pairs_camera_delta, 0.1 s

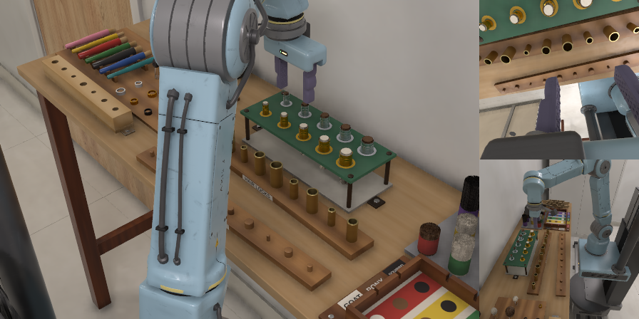R 73 -128 1097, 5 80 60, 62 44 -65, 52. Base. Camera 765, -5 -80 -60

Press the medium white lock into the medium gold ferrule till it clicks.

position x=-14 y=-12 z=-21 rotation rx=-0.3 ry=+0.0 rz=+0.1 grip=+20 | base forward=+0 left=+0 turn_left=+0.0
